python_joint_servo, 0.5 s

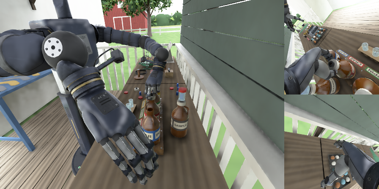R joints 91 65 -90 85 66 -62 44, 631 -440 348, 0 0 -100, 95 -30 0, 96, tips 15 -26 115, 21 120 115, 4 120 116, -13 121 113, -28 116 93. L joints 76 22 -87 78 105 -59 -49, 538 -16 234, 0 0 -100, 11 99 0, 34, tips 15 -22 124, 23 -71 125, 6 -71 126, -10 -43 56, -22 -42 51. Torso joints 783. Base. Camera 753 -597 583, -37 80 -48, 92 39 -6
right.servo_j([1.595, 1.130, -1.577, 1.492, 1.147, -1.091, 0.774])
right.gripper.move(0.096)
right.move_thumb(0.015, -0.026, 0.115)
right.move_index(0.021, 0.120, 0.115)
right.move_middle(0.004, 0.120, 0.116)
right.move_ring(-0.013, 0.121, 0.113)
right.move_little(-0.028, 0.116, 0.093)
left.servo_j([1.325, 0.381, -1.511, 1.354, 1.826, -1.024, -0.858])
left.gripper.move(0.034)
left.move_thumb(0.015, -0.022, 0.124)
left.move_index(0.023, -0.071, 0.125)
left.move_middle(0.006, -0.071, 0.126)
left.move_ring(-0.010, -0.043, 0.056)
left.move_little(-0.022, -0.042, 0.051)
torso.move(0.783)
base.move(0.000, 0.000, 0.000)

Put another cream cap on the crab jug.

right.servo_j([1.595, 1.132, -1.577, 1.492, 1.149, -1.089, 0.772])
right.move_little(-0.028, 0.117, 0.093)
left.servo_j([1.370, -0.010, -1.521, 0.710, 1.991, -1.705, -1.963])
left.gripper.move(0.019)
left.move_thumb(0.019, -0.059, 0.110)
left.move_index(0.021, -0.051, 0.119)
left.move_middle(0.006, -0.052, 0.119)
left.move_little(-0.021, -0.041, 0.051)
